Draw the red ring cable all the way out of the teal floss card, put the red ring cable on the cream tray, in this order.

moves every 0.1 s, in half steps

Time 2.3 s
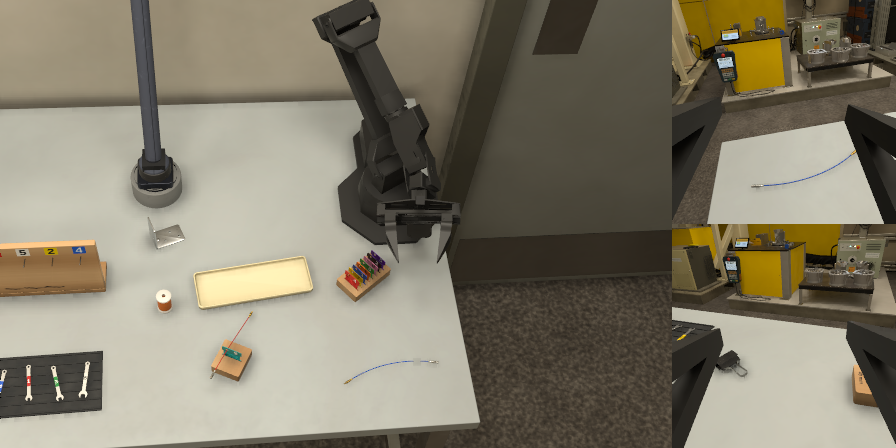C555 R292854459531508405405500469066 L561845474491508401402518510066

R498496499499500502500 L501490496498500499500
L497492497499504497500
L489496496502510494500
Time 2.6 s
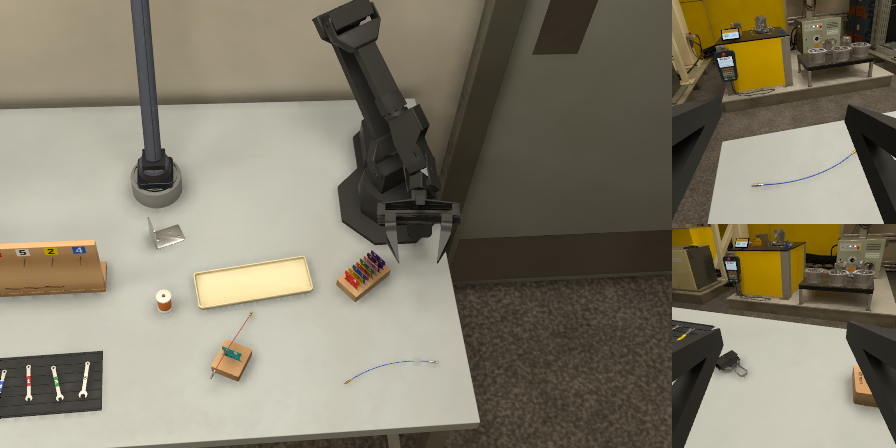C555 R292854459531508405405500469066 L561846474491509401402519511066

L473498493508522488500
L458504492515534480500
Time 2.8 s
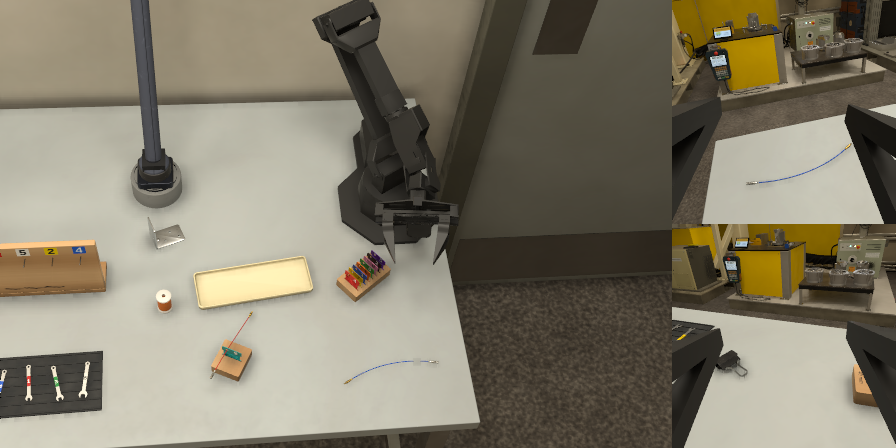C555 R292854459531508405405500469066 L559847474487511402403520515066

L437510494524552466500
L418522498532570454500
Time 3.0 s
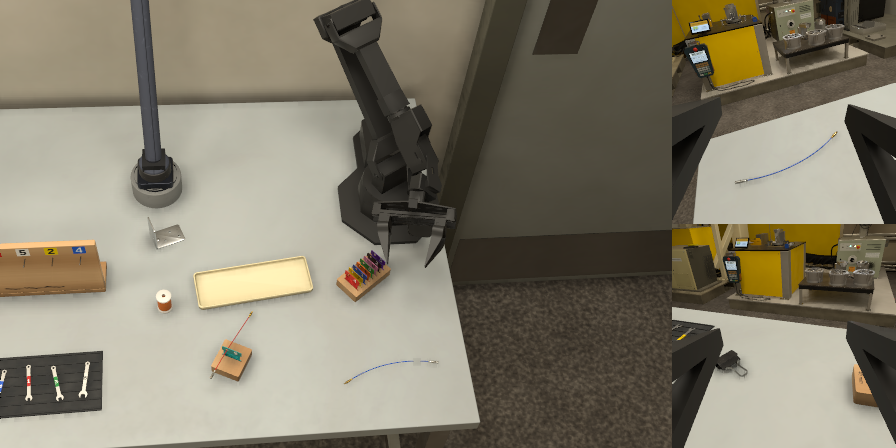C555 R292854459531508405405500469066 L556848474480516403406523524066

L402530503537584440500
L396534508538594430500
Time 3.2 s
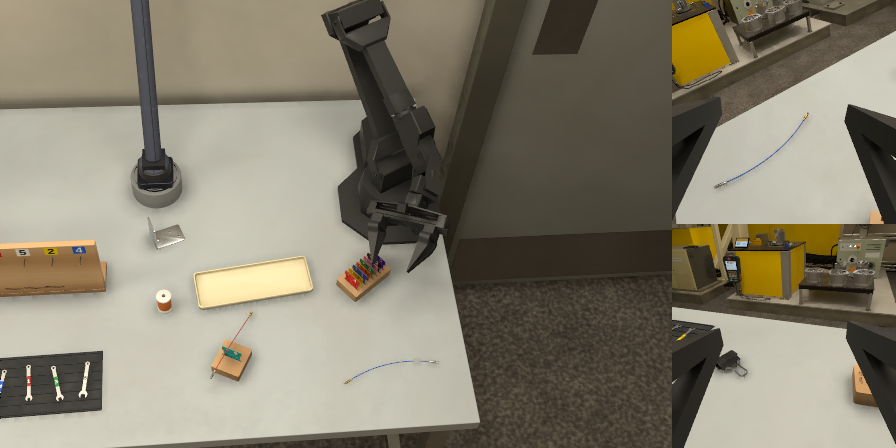C555 R292854459531508405405500469066 L548851474461533414419532549066

L400536509533598420500
L409536508525598413500
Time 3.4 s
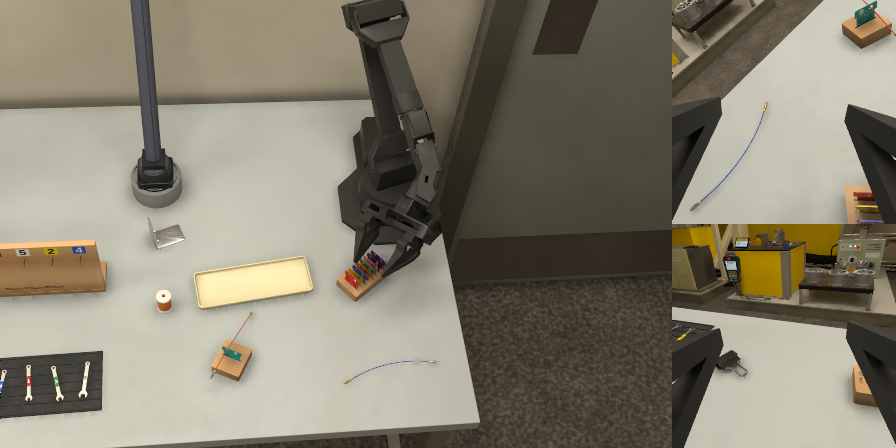C555 R292854459531508405405500469066 L539855476448551432443539572066

L417534502513598410500
L423530496505596409500
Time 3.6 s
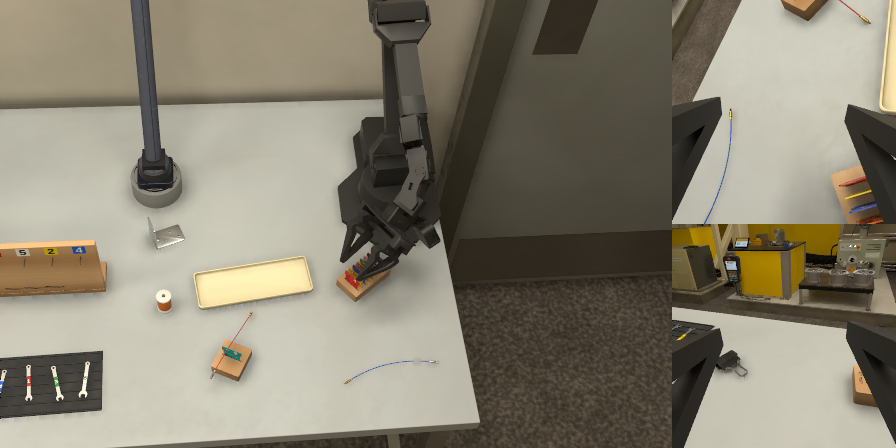C555 R292854459531508405405500469066 L532859477446568450474543587066

L427526486492596409500
L430522477483598410500
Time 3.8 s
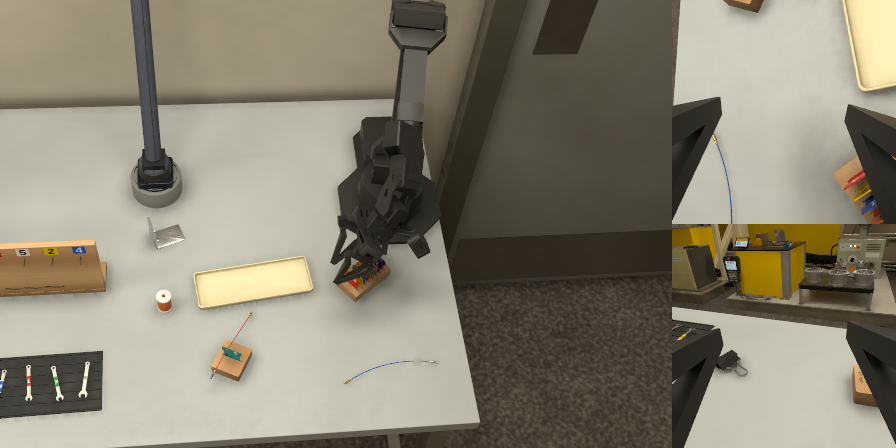C555 R292854459531508405405500469066 L526862478453581465509543590066

L428518468471598415500
L425514460464600418500
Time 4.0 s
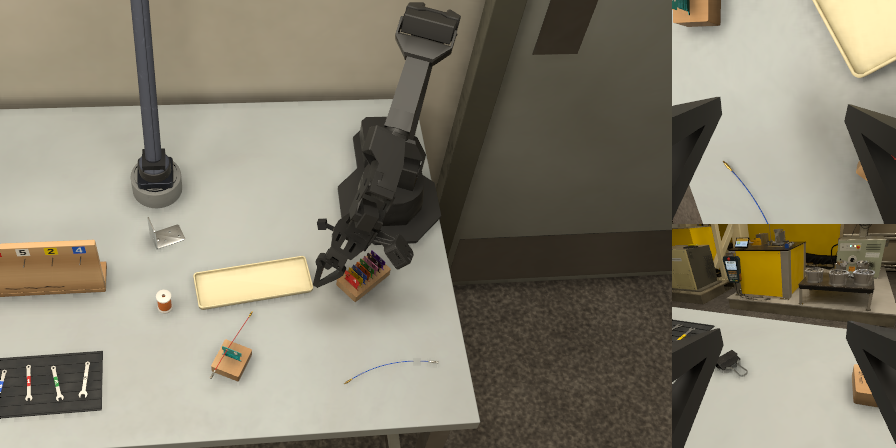C555 R292854459531508405405500469066 L521865477465590473543541581066

L416510453453600425500
L408506448447602430500
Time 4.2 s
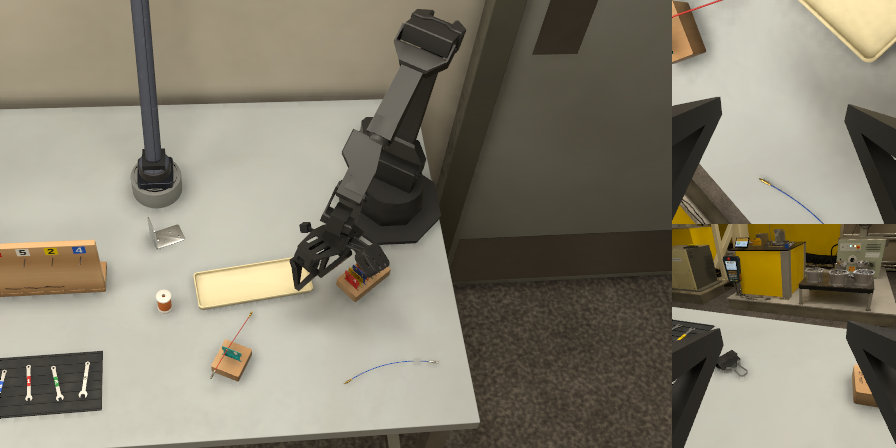C555 R292854459531508405405500469066 L517867475475593473565537567066

L400504446442604439500
L391504447440604446500
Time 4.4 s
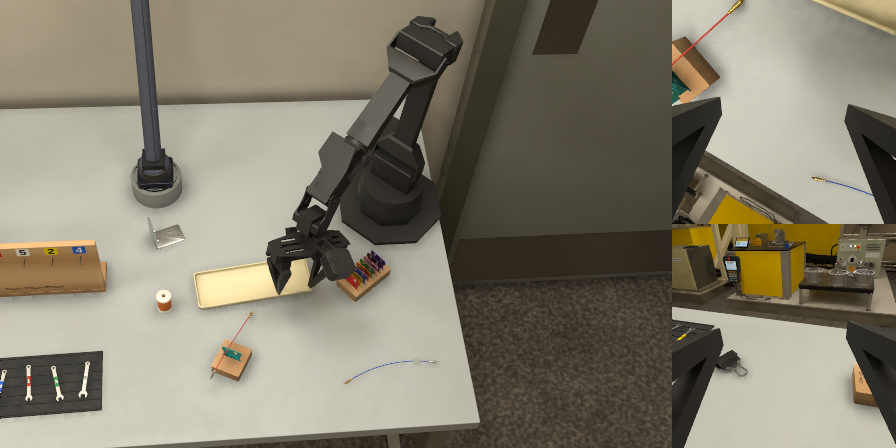C555 R292854459531508405405500469066 L509869471486592464590527533066

L391504453440600457500
L395502461446590465500
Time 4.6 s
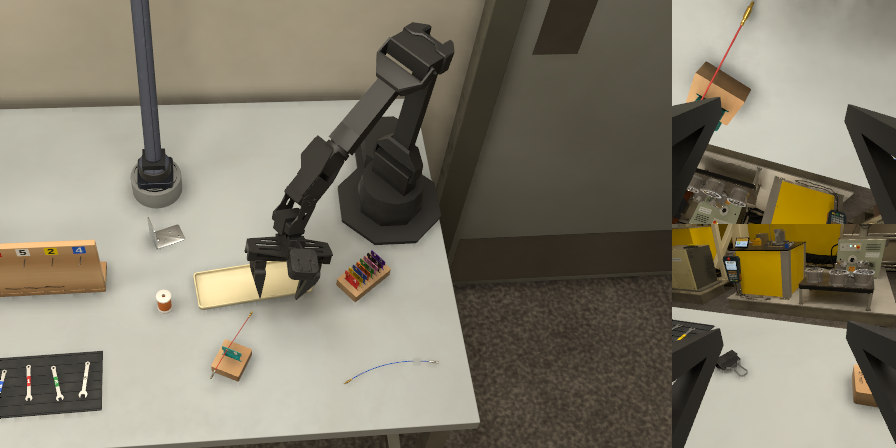C555 R292854459531508405405500469066 L503870468488589457598519511066

L410500472456576475500
L427496478465558484500
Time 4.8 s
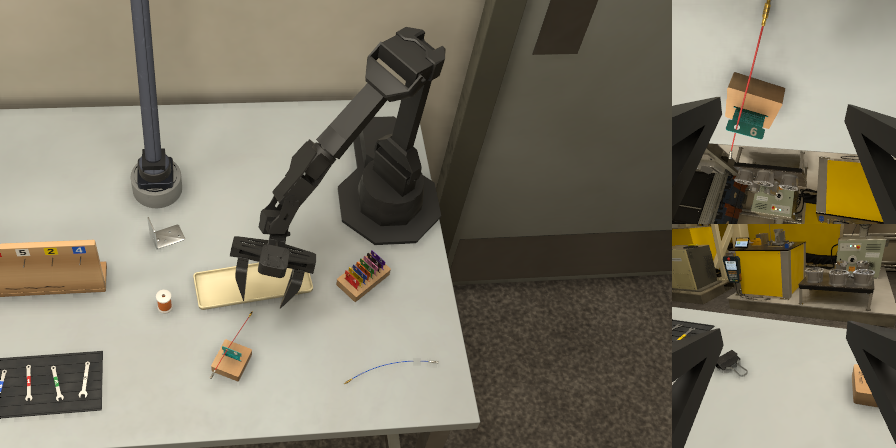C555 R292854459531508405405500469066 L495872465484583447598506480066

L448494485475540492500
L466490489
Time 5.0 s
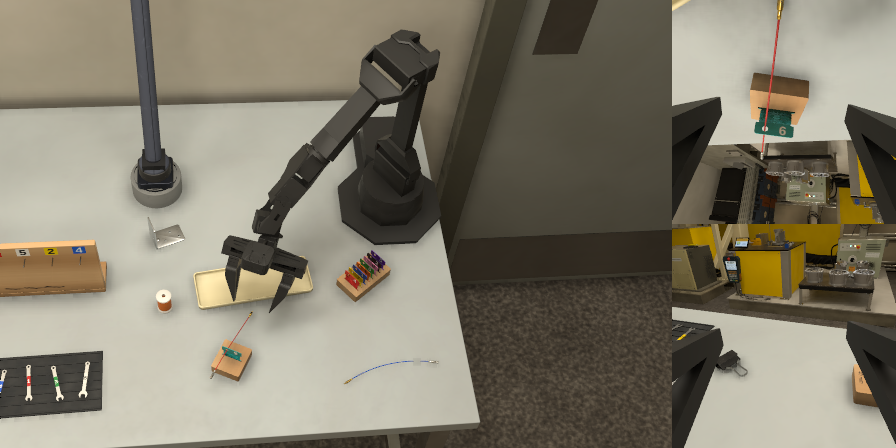C555 R292854459531508405405500469066 L491873464480580444594501467066

hold
hold
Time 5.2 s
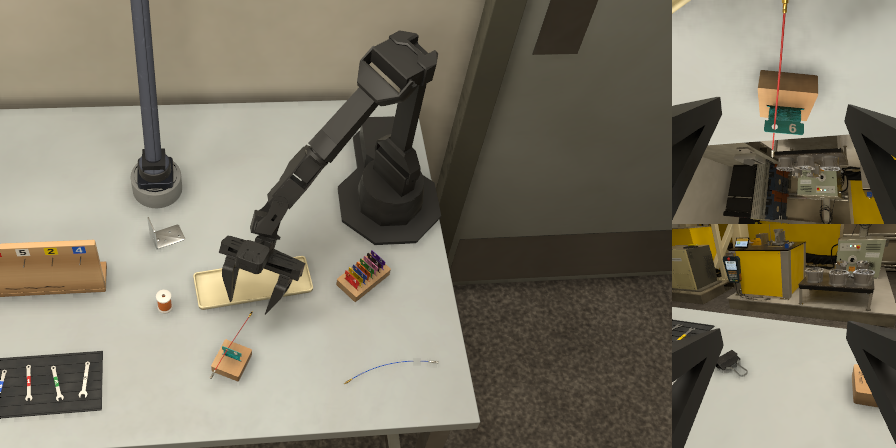C555 R292854459531508405405500469066 L490873464479579443593499464066

L487488496497502503495
L485494493497502503500
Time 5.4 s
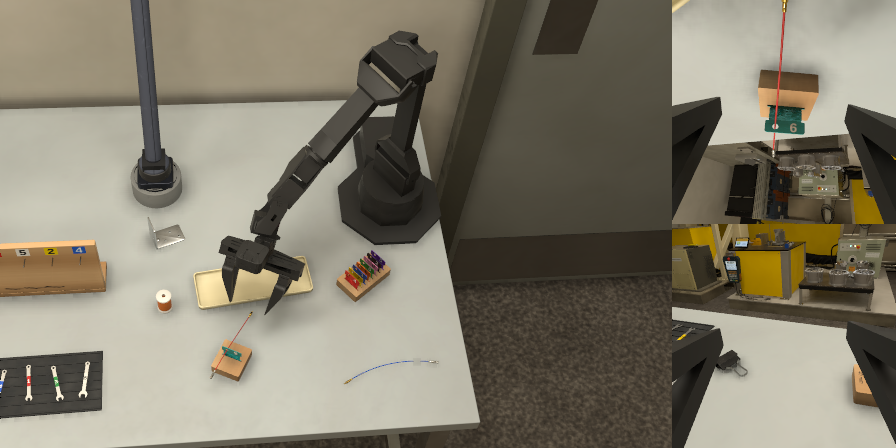C555 R292854459531508405405500469066 L490873464479579443593499464066

L483500488495502503483
L480512479495504503500
